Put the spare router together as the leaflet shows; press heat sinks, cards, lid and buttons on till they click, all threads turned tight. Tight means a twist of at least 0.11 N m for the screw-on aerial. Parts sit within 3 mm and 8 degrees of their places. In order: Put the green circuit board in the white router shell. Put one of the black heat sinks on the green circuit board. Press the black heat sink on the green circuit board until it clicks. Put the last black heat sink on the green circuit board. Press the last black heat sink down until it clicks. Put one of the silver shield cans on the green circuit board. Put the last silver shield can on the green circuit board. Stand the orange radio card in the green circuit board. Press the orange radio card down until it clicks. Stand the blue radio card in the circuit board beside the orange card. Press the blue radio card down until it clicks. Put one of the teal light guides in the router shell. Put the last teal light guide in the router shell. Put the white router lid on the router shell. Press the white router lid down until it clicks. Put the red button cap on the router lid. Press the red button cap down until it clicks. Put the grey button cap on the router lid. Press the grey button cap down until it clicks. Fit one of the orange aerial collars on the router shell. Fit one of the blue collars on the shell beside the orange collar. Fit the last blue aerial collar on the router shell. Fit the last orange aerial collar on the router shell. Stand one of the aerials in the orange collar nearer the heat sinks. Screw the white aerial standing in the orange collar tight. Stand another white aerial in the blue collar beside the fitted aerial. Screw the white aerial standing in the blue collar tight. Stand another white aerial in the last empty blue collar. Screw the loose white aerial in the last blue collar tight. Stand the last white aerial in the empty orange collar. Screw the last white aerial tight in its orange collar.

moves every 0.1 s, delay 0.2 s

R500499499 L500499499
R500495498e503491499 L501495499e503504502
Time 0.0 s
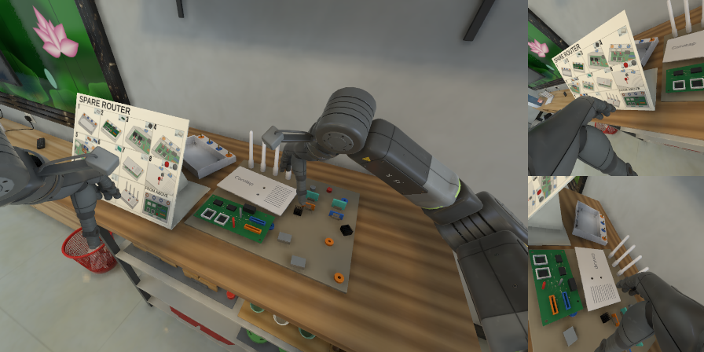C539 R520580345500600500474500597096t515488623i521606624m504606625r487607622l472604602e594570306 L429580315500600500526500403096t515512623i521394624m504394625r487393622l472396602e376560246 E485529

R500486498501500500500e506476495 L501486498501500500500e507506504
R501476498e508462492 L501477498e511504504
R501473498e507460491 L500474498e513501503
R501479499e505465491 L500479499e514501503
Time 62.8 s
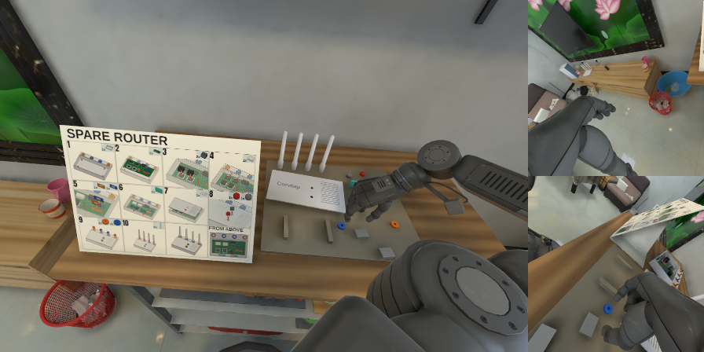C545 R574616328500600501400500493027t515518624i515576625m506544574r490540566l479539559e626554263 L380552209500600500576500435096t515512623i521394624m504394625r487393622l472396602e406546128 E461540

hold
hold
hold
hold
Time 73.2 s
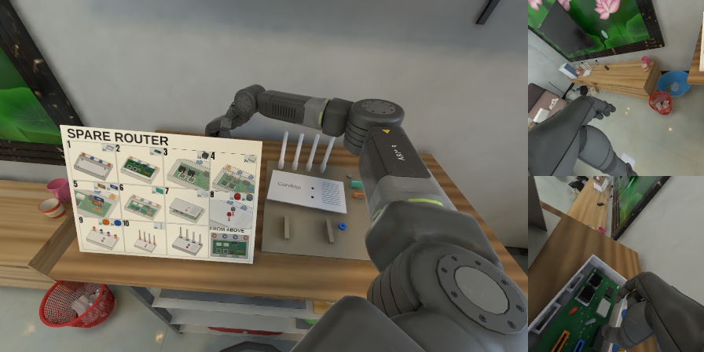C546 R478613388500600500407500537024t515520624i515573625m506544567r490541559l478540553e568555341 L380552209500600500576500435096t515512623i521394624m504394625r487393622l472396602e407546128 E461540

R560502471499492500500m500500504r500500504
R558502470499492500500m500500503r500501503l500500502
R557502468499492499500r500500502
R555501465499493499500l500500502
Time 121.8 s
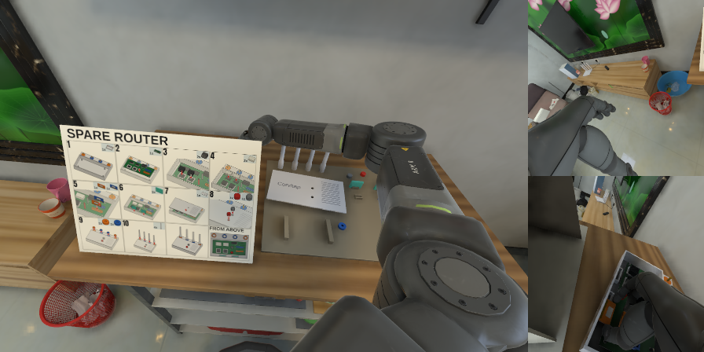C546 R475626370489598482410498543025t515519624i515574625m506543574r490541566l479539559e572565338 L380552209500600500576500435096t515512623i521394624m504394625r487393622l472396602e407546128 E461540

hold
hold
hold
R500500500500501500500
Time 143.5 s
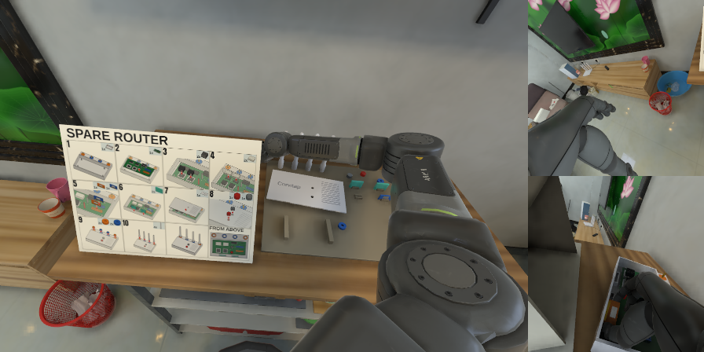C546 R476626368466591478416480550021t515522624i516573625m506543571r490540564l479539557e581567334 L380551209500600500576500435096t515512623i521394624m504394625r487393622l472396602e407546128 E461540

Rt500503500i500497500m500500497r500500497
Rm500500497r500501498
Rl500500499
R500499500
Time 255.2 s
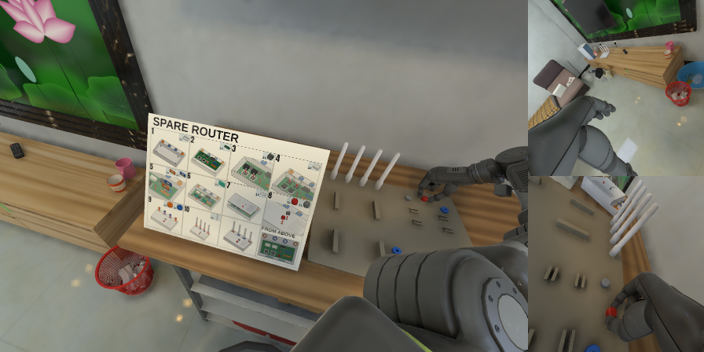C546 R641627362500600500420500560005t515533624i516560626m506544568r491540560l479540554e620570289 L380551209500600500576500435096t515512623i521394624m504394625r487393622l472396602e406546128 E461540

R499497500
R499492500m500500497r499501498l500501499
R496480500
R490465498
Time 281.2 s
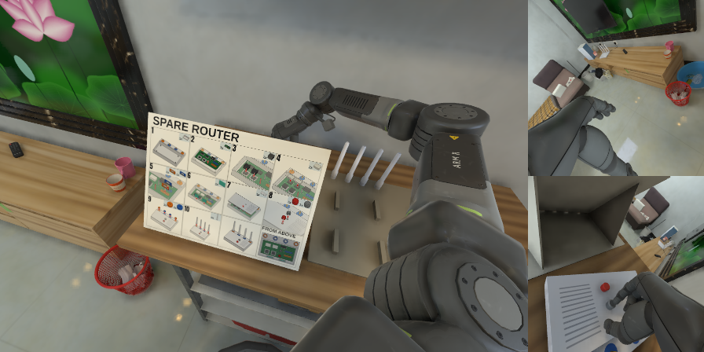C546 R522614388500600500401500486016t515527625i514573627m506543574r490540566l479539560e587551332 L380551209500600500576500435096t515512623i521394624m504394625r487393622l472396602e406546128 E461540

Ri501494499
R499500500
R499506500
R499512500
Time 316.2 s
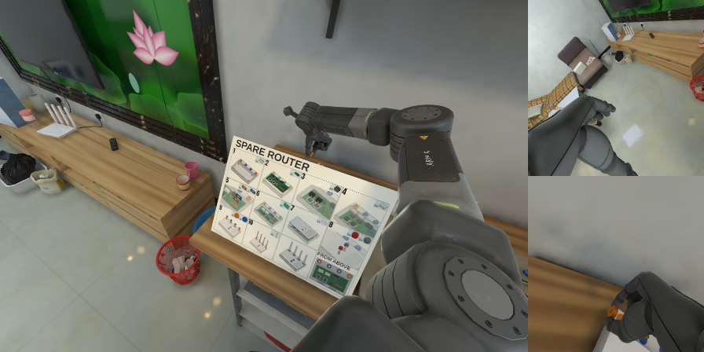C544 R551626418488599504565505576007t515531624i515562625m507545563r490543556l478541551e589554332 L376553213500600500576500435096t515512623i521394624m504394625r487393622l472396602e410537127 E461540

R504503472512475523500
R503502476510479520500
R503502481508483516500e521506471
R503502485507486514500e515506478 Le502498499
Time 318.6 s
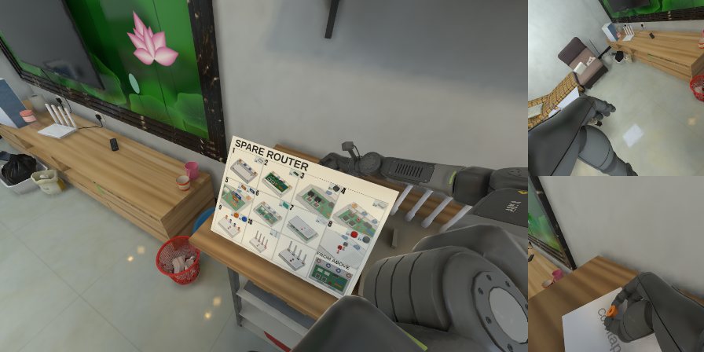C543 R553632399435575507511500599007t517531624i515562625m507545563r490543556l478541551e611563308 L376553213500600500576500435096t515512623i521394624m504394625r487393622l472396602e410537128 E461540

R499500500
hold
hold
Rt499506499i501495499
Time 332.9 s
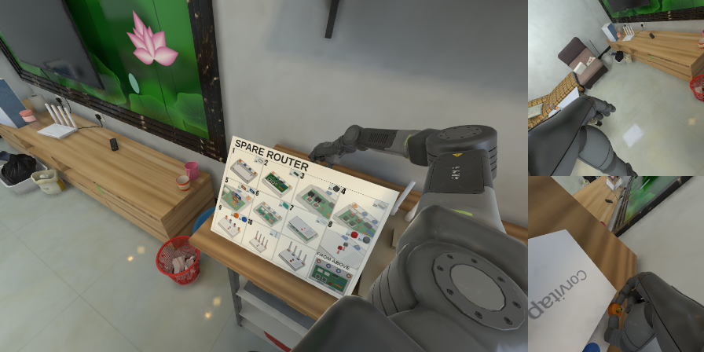C544 R561640416511599513424500565008t518530607i518562607m506544566r490541559l479541553e593558329 L376553213500600500576500435096t515512623i521394624m504394625r487393622l472396602e410537127 E461540

Rt500501499i500498499
Rt500499500i500500501m500500501
Ri500501500m500500501
Rt500498500i500502500
Rt500498500i500502500
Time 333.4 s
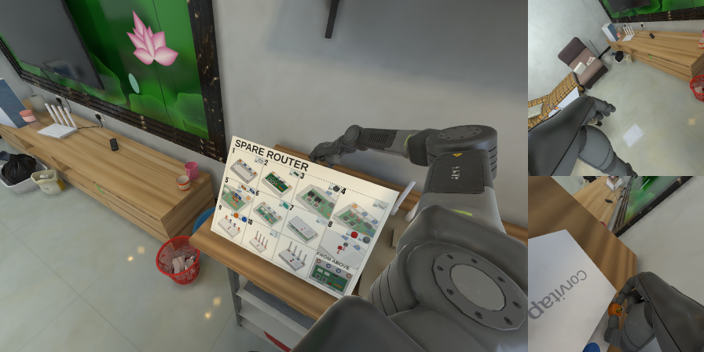C543 R561640416511599513424500565010t518529607i518563608m506544566r490541559l479541553e593558329 L376553213500600500576500435096t515512623i521394624m504394625r487393622l472396602e410537127 E461540

Rt500496500i500503499
hold
Ri499503500m500500501r500500501l500500501
Rt499500500m500499504r500498503l500498503
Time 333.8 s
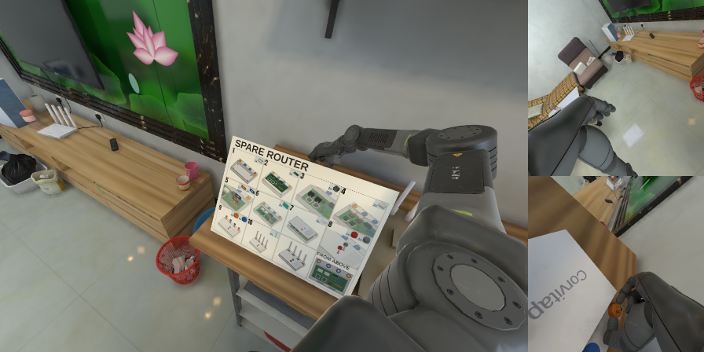C543 R561640416511599513424500565014t518526607i518566607m506544566r490541559l479541553e593558329 L376553213500600500576500435096t515512623i521394624m504394625r487393622l472396602e410537127 E461540

Rm500499505r501498504l501498503
R499490500m500500505l501498503
R499475500m500500504r500500502l501500502
R499464500r500500502
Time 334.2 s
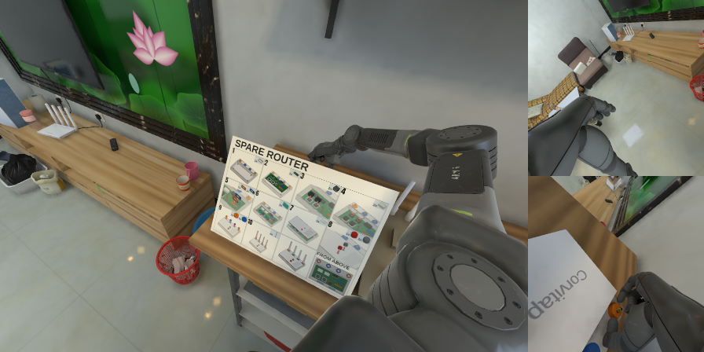C544 R561639415511599513424500565016t517525607i517568608m506544571r490539563l479538556e593557328 L376553213500600500576500435096t515512623i521394624m504394625r487393622l472396602e410537127 E461540

R500463500l500500501
R499471500r500500502l500500501
R499480500l500500501
R499489501
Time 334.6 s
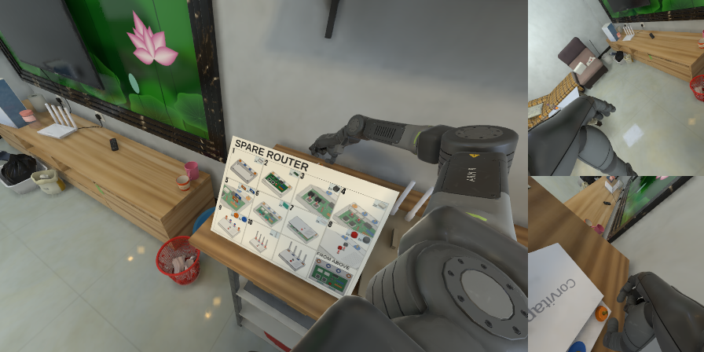C543 R561626416511599513424500565016t517525607i517568608m506543574r490539565l479538558e597555325 L376553213500600500576500435096t515512623i521394624m504394625r487393622l472396602e410537127 E461540

Rr500501501l500501501
R499498501
R499499500
hold
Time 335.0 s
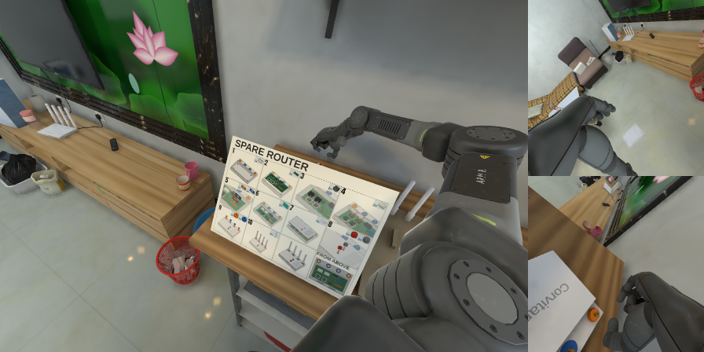C543 R561623416511599513424500565016t517525607i517568608m506543574r490540566l479539559e598555325 L376553213500600500576500435096t515512623i521394624m504394625r487393622l472396602e410537127 E461540

R498499500
R496499501 B498499500
R493499503 B495498500
R491500504 B492497499
R489499505 B490495499
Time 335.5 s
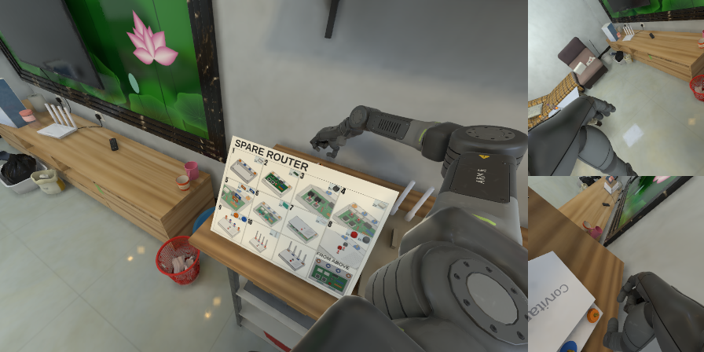C544 R560623416511599513424500565016t517525607i517568608m506543574r490540566l479539559e597555325 L376553213500600500576500435096t515512623i521394624m504394625r487393622l472396602e410537127 E461540

R487499506 B488494499
R486499507 B488494500
R486500507 B488495499
R485499506 B489495499
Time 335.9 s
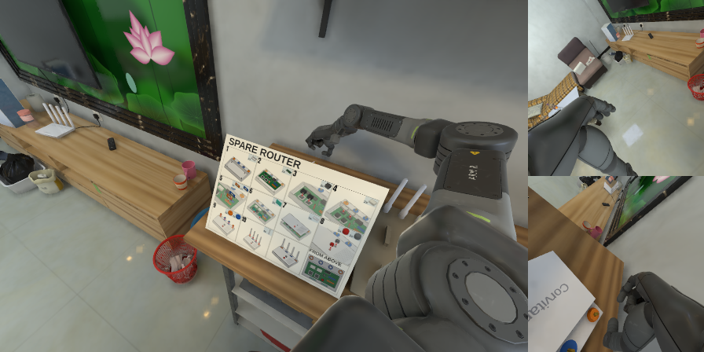C543 R555623419511599513424500565016t517525607i517568608m506543574r490540566l479539559e593555328 L376553213500600500576500435096t515512623i521394624m504394625r487393622l472396602e409537128 E461540

R486499505 B490496499
R490499504 B492497500
R494500503 B495498500
hold
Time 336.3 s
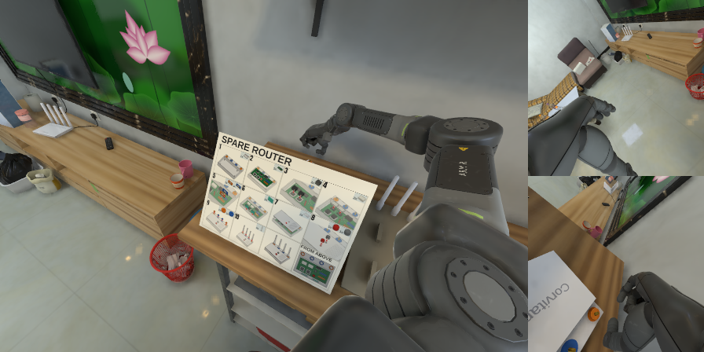C543 R551623420511599513424500565016t517525607i517568608m506543574r490540566l479539559e590554330 L376553213500600500576500435096t515512623i521394624m504394625r487393622l472396602e410537127 E461540

R497500501
hold
hold
hold
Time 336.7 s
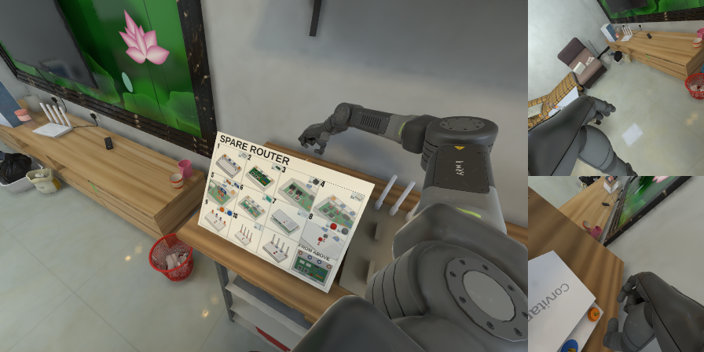C544 R550623421511599513424500565016t517525607i517568608m506543574r490540566l479539559e590554331 L376553213500600500576500435096t515512623i521394624m504394625r487393622l472396602e410537127 E461540

hold
R499500500 L499498500e501497499
R499501500e498496501 L499494500e503490498
Re496492502 L499488500e504484498
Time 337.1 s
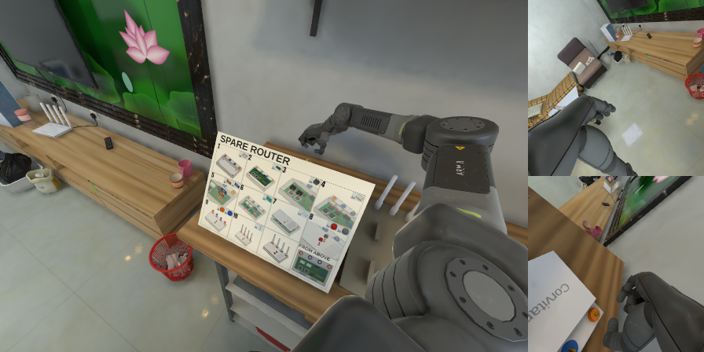C543 R550624421511599513424500565016t517525607i517568608m506543574r490540566l479539559e590554331 L376553213500600500576500435096t515512623i521394624m504394625r487393622l472396602e410537127 E461540

Re494488503 L499484500e504479498
Re493486503 L499482500e503478498
Re493486503 L499481500e502478498
R499499500e493488503 L499482500e501479498
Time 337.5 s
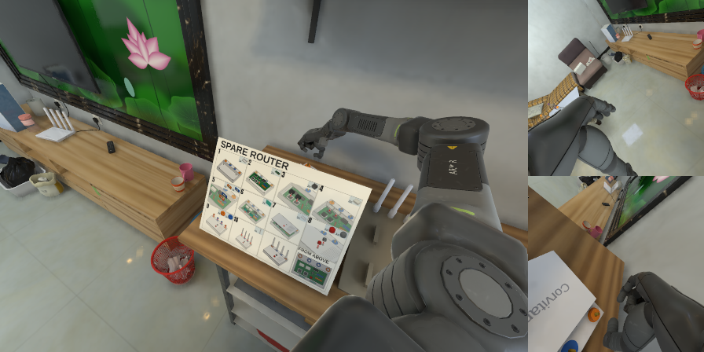C543 R548630422511599513424500565016t517525607i517568608m506543574r490540566l479539559e587557334 L375552215500600500576500435096t515512623i521394624m504394625r487393622l472396602e410536128 E461540

Re494489502 L499484501e500481499
Re495492502 L499489501e500485499
L498495501e501490500
Le501496500
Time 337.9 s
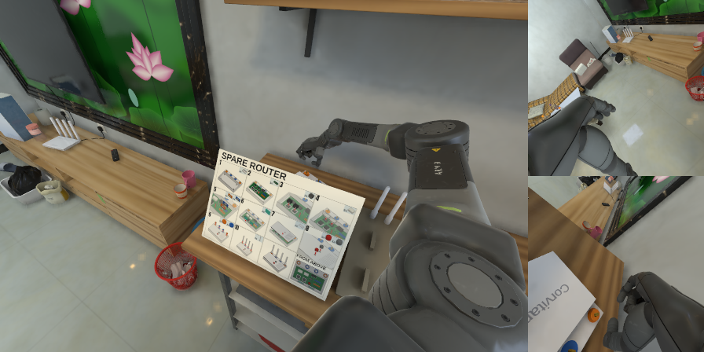C542 R547637424511599513424500565016t517525607i517568608m506543574r490540566l479539559e583559336 L374554217500600500576500435096t515512623i521394624m504394625r487393622l472396602e409535130 E461540

hold
hold
hold
hold
R499496500t500498499i500503500
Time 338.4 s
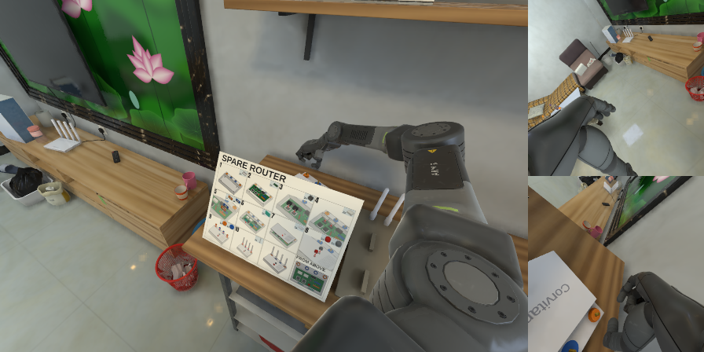C542 R547637424511599513424500565016t517525607i517568608m506543574r490540566l479539559e583559336 L373554217500600500576500435096t515512623i521394624m504394625r487393622l472396602e409534130 E461540

R501494497500499500500
R509496482500494500500t500498500
R519500463500488500500
R527503447500483500500
R530504440500481500500
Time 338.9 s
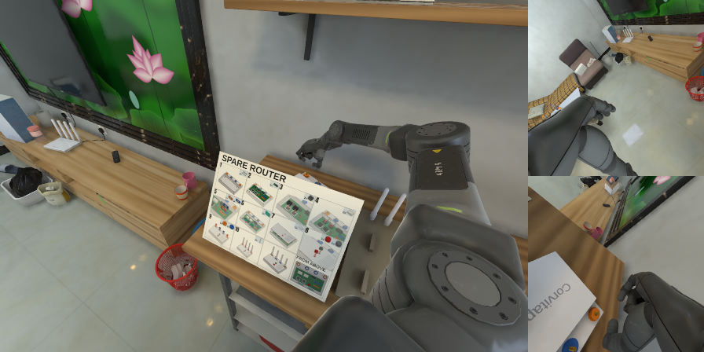C542 R549636420511598514421500562019t517523606i517571608m506543574r490540566l479539559e590558331 L373554217500600500576500435096t515512623i521394624m504394625r487393622l472396602e410534129 E461540

R531505437500480500500
R531505437499480500500
R530505438499479500500e533498456
R531505438499479500500e529501455
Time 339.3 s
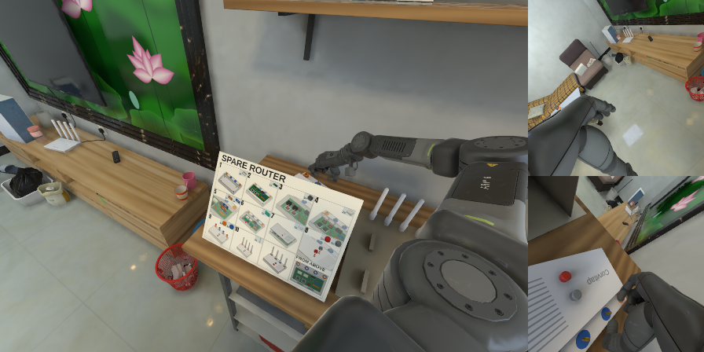C542 R561638397507598517408500540019t517523607i517571608m506543574r490540566l479539559e606556315 L373554217500600500576500435096t515512623i521394624m504394625r487393622l472396602e409534130 E461540

R531506438499479500500e525503454
R531506438499480500500
R530506438499480500500
R530506438499480500500
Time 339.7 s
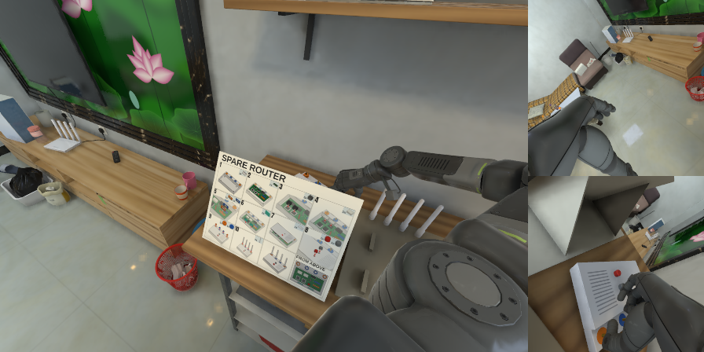C542 R575641370502598518401501510019t517523607i517571608m506543574r490540566l479539559e616557298 L373554217500600500576500435096t515512623i521394624m504394625r487393622l472396602e409534130 E461540

R531505438499479500500
R532506437499479500500
R532506437499479500500
R532506437499480500500 L499500501
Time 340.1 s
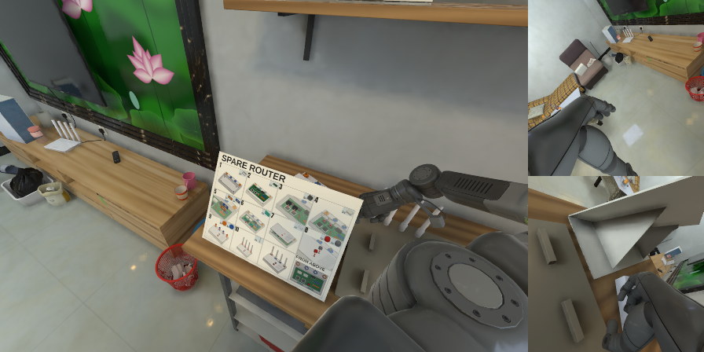C542 R587643347497598518401500483019t517523607i517571608m506543574r490540566l479539559e621557281 L373554217500600500576500435096t515512623i521394624m504394625r487393622l472396602e409534130 E461540

R532505438499480500500
R531505439499480500500
R531505439499479500500
R530505441499480500500
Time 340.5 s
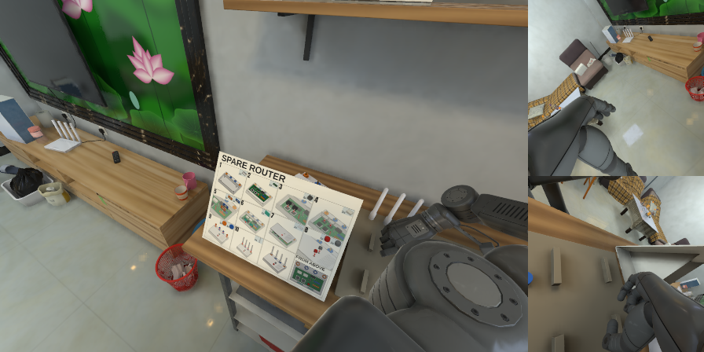C542 R600645322492598517410500457019t517523607i517571608m506543574r490540566l479539559e623555266 L373554217500600500576500435096t515512623i521394624m504394625r487393622l472396602e408534131 E461540

R524504451499484500500
R517503465499489499500
R509502482499494499500
hold
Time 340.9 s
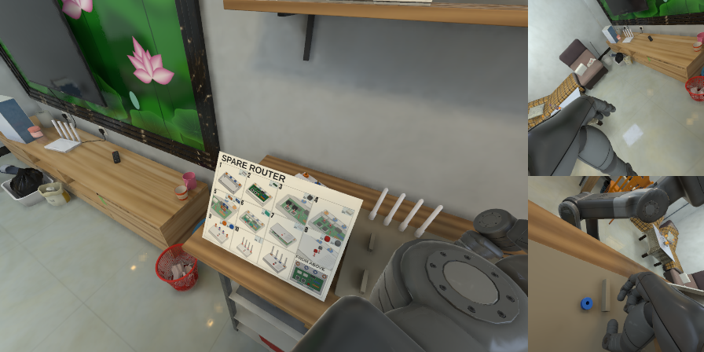C542 R609647303489598514421500438019t517523607i517571608m506543574r490540566l479539559e622553256 L373554217500600500576500435096t515512623i521394624m504394625r487393622l472396602e408534131 E461540

hold
hold
R500499501500500500500
hold
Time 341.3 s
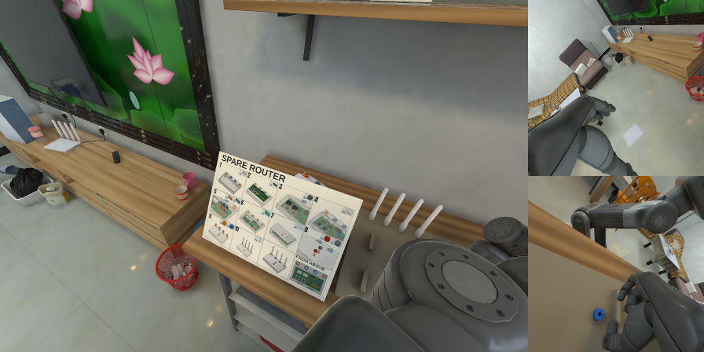C542 R610647301489598513423500437019t517523607i517571608m506543574r490540566l479539559e622552255 L373554217500600500576500435096t515512623i521394624m504394625r487393622l472396602e408534131 E461540

hold
R501508500
R504516499
R505520499
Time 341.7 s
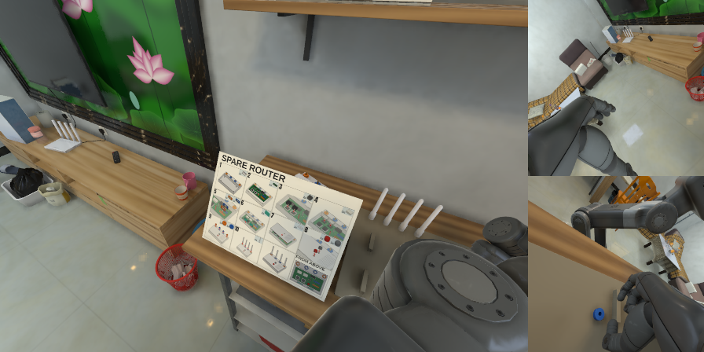C542 R611647301489598514423500437019t517523607i517571608m506543574r490540566l479539559e622553255 L373554217500600500576500435096t515512623i521394624m504394625r487393622l472396602e408534131 E461540

R504518500
R502513500
R500509500
hold
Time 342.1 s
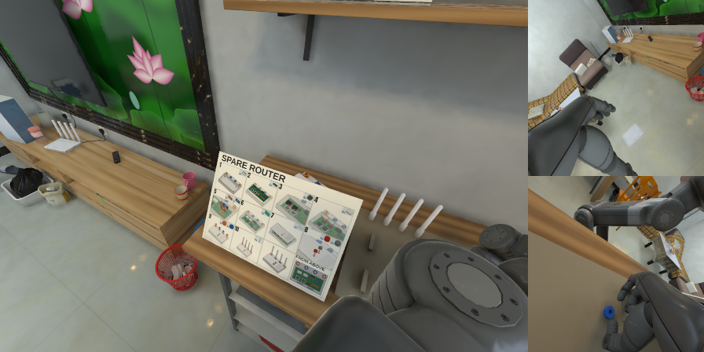C542 R612655300489598514423500437019t517523607i517571608m506543574r490540566l479539559e622558257 L373554217500600500576500435096t515512623i521394624m504394625r487393622l472396602e408534131 E461540

hold
hold
hold
hold
hold
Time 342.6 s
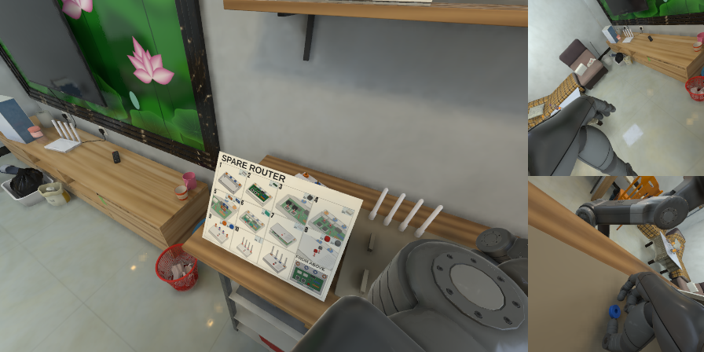C542 R612656301489598514423500437019t517523607i517571608m506543574r490540566l479539559e622558258 L373554217500600500576500435096t515512623i521394624m504394625r487393622l472396602e408534131 E461540

R499499501
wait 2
Rt500505500i500495500
hold
Ri500495500
Ri501495500
Ri501495500
Rt501502500i501495500
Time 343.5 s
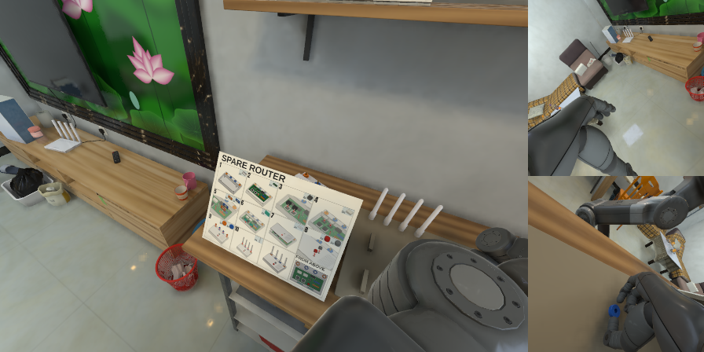C542 R612656301489598514423500437012t517528607i517566608m506543574r490540566l479539559e622558258 L373554217500600500576500435096t515512623i521394624m504394625r487393622l472396602e408534131 E461540

Rt500503500i500495500
Rt500504500i500495500
Rt500504500i500495500
Rt500504500i500495500
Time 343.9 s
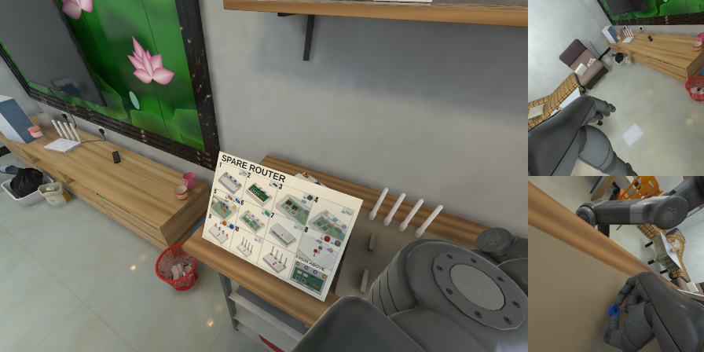C542 R612656301489598514423500437006t517530607i518560608m506543574r490540566l479539559e622558258 L373554217500600500576500435096t515512623i521394624m504394625r487393622l472396602e408534131 E461540

Rt500503500i500495500
Rt500503500i501495500
Rt500503500
Rt500503499
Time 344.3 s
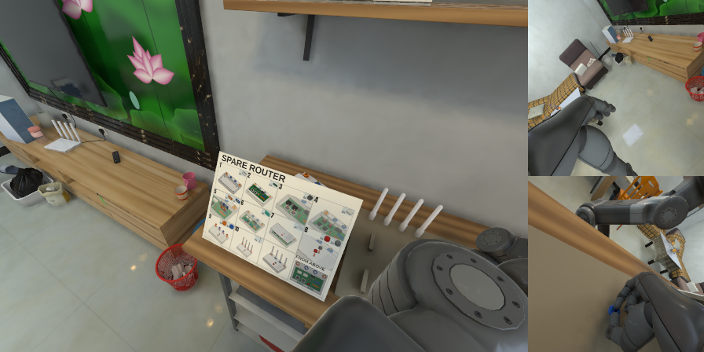C542 R612656301489598514423500437000t517535607i519554608m506543574r490540566l479539559e622558258 L373554217500600500576500435096t515512623i521394624m504394625r487393622l472396602e408534131 E461540

Rt500504499
Rt500504500
Rt500504500
Rt500504500
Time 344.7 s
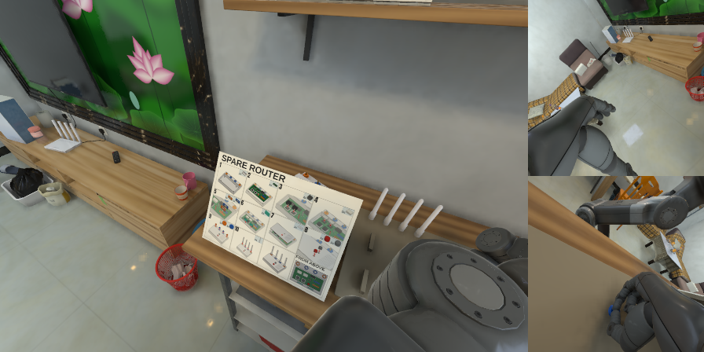C542 R612656301489598514423500437000t517539606i519552608m506543574r490540566l479539559e622558258 L373554217500600500576500435096t515512623i521394624m504394625r487393622l472396602e408534131 E461540

Rt500502498i500497498r500500499l500500499
Rm500500497r500500497l500500498
Rt501501498l500500497
Rm500500497r500500497
Rm500500497r500500497l501501498
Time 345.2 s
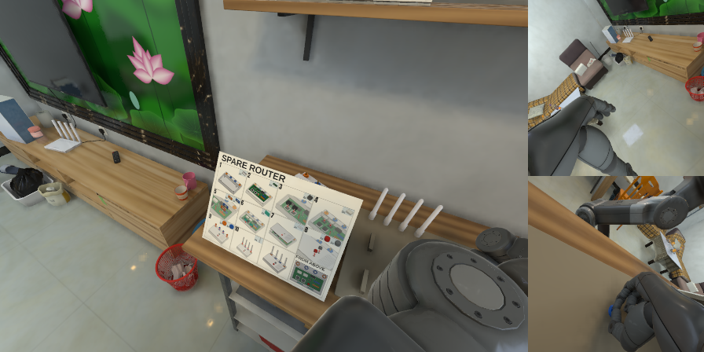C542 R612656301489598514423500437000t517540606i519551608m506544572r490541564l478539558e622558258 L373554217500600500576500435096t515512623i521394624m504394625r487393622l472396602e408534131 E461540

Rr499501498
hold
Rl500500499
Rr500500499
Rt500501500i500500499r501500500
Rt500494501i499508500m500500502r500500502l500500502
Rt499486501i498516500m500500505r500501503
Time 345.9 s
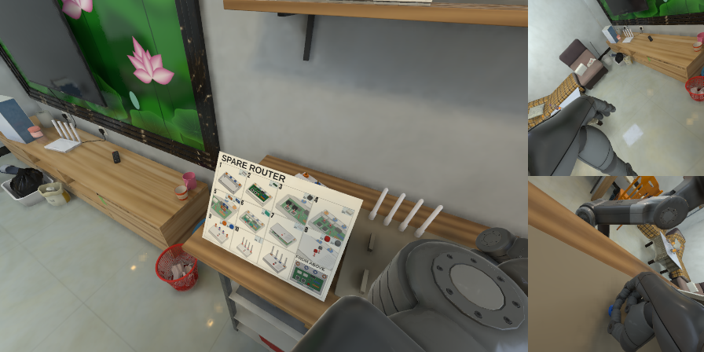C542 R612656301489598514423500437000t517540606i519551608m506544569r490541561l479540555e622558258 L373554217500600500576500435096t515512623i521394624m504394625r487393622l472396602e408534131 E461540

Rt500484500i498518500m500500505r499501503
Rm500500502r500500502l500500502
Rt500495500m500500501
Rr500499501
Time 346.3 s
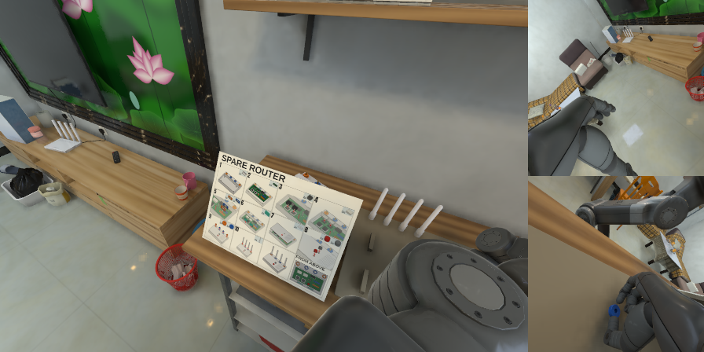C542 R612656301489598514423500437017t517524606i517569607m506543573r490542564l478540557e622558258 L373554217500600500576500435096t515512623i521394624m504394625r487393622l472396602e408534131 E461540

Rr500499501
Rl501499501
Rr500499501
Rr500500501
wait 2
R496503502e500498502
R493506503
R494507502
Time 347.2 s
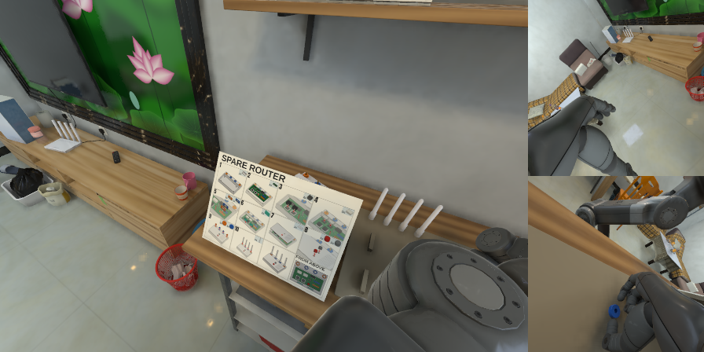C542 R612657301489598514423500437019t517523607i517571607m506543574r490540566l479539559e622558258 L373554217500600500576500435096t515512623i521394624m504394625r487393622l472396602e408534131 E461540

R497505501
hold
hold
hold
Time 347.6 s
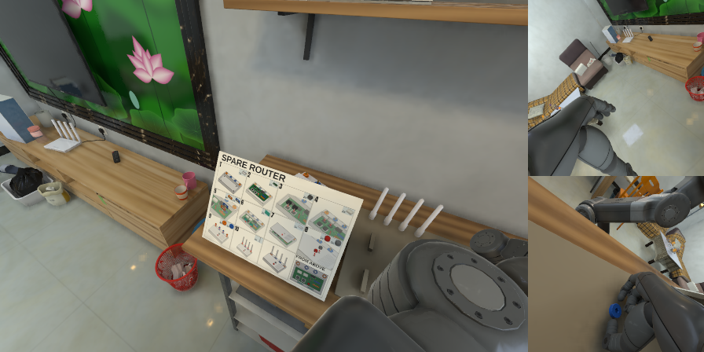C542 R611659301489598514423500437019t517523607i517571607m506543574r490540566l479539559e622559259 L373554217500600500576500435096t515512623i521394624m504394625r487393622l472396602e408534131 E461540

Rt500505500i500496501
hold
Ri500496501
Ri500495500
hold
